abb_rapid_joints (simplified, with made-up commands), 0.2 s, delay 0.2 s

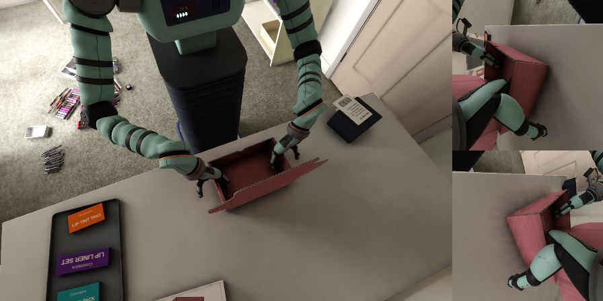R joints 32 30 -31 98 67 -80 -39, 506 -129 829, 49 -20 -85, 0 97 -22, 58, tips 13 2 104, 17 73 106, 3 74 105. L joints 29 27 -26 99 66 -85 -41, 502 137 829, 48 20 -85, -1 97 23, 58, tips 13 -3 104, 16 -71 105, 3 -75 105. Torso joints 276. Base. Camera 656 -141 1473, -38 15 -91, 36 93 0
T_ROB_R: MoveAbsJ [31.6,30.2,-31.2,98.3,66.7,-79.8,-38.9], v10, fine, tool0;
T_ROB_R: g_MoveTo 58.2;
T_ROB_R: Set_thumb [12.9,2.4,104.3];
T_ROB_R: Set_index [17.1,72.9,105.6];
T_ROB_R: Set_middle [2.8,73.5,104.9];
T_ROB_L: MoveAbsJ [28.5,26.8,-25.6,99.0,66.4,-84.6,-41.4], v10, fine, tool0;
T_ROB_L: g_MoveTo 58.1;
T_ROB_L: Set_thumb [12.7,-2.5,104.3];
T_ROB_L: Set_index [16.4,-71.2,105.5];
T_ROB_L: Set_middle [3.1,-75.3,105.0];
Set_torso [275.9];
Set_base [0.0,0.0,0.0];

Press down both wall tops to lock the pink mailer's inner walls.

T_ROB_R: MoveAbsJ [39.9,29.8,-30.6,93.0,82.7,-93.4,-27.9], v200, fine, tool0;
T_ROB_R: g_MoveTo 60.2;
T_ROB_R: Set_thumb [12.8,2.3,104.3];
T_ROB_R: Set_index [17.5,74.9,105.6];
T_ROB_R: Set_middle [3.8,76.5,104.9];
T_ROB_L: MoveAbsJ [37.3,27.4,-26.0,94.1,81.5,-98.6,-27.5], v200, fine, tool0;
T_ROB_L: g_MoveTo 59.6;
T_ROB_L: Set_index [17.0,-74.4,105.5];
T_ROB_L: Set_middle [3.1,-76.6,105.0];
Set_base [0.3,0.0,0.0];
